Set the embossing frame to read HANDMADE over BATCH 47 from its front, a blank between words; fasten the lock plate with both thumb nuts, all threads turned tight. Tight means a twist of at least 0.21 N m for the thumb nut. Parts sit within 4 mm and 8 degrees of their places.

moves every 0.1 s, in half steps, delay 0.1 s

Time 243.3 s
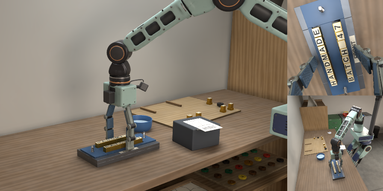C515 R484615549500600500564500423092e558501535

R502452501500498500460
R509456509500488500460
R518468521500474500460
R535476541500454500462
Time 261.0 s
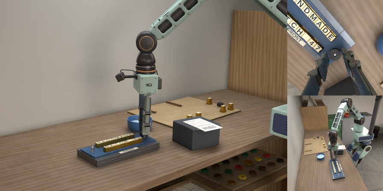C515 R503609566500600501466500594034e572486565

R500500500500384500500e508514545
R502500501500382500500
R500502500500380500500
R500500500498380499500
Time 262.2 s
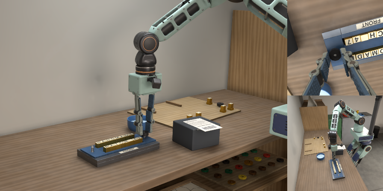C515 R503610566500600500423500436028e575494584

R502500501501514498500
R502500501501548498500
R502500501500582500500
R502500501501604498500
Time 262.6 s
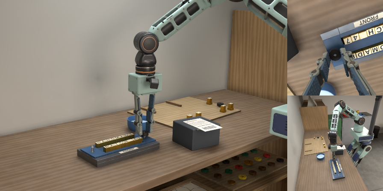C515 R503610566500600500414500449028e575493582

R503500499501616498500
R503500499501620498500
R500500500501618498500
R500500500501620498500
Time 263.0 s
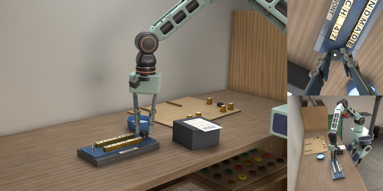C515 R503610566500600500404500529028e574490575

R500500500501620498500
R500500500501618498500
R500500500501618498500
R500500500501618498500
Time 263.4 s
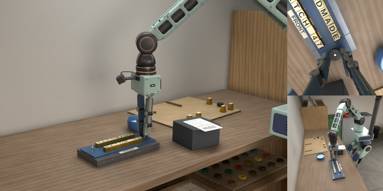C515 R503610566500600500463500593028e572487566

R500500500502620501500
R500500500502618501500
R500500500500620500500
R500500500500618500500
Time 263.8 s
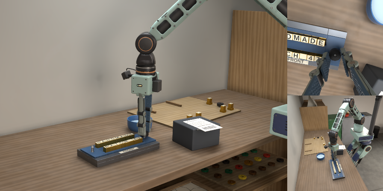C515 R503610566500600500550500587028e571485558

R500500500503620499500
R500500500503620499500
R500500500502618501500
R500500500502618501500
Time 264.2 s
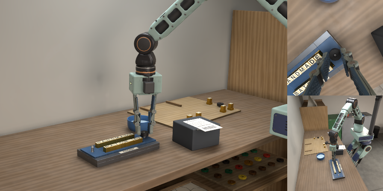C515 R503610565500600500599500515028e569485549

R500498500500616500500
R500498500500602500500
R500498500502580501500
R500498500502540501500
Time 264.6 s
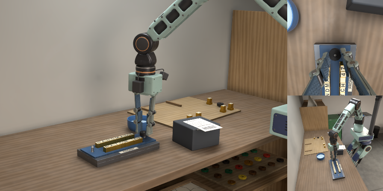C515 R503610565500600500577500436028e568486541

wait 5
R500496500
hold
hold
R500496500500500500510
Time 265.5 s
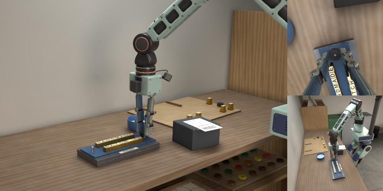C515 R503610565500600500564500423028e567487540

R500496500500500500506
hold
hold
R502502501501486498500
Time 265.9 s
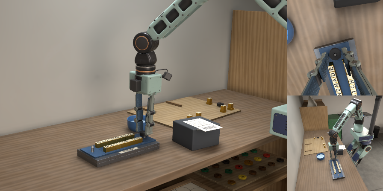C515 R503610565500600500564500423034e568486540

R502498501501452498500
R500496500500420500500
R500496500500396500500
R500500500500384500500
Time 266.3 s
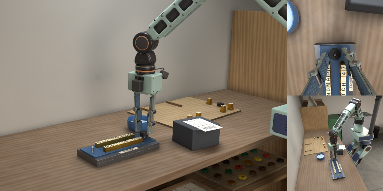C515 R503609566500600500586500449034e568486542

R500500500498384499500
R500500500498382499500
R500500500500382500500
R500500500500382500500
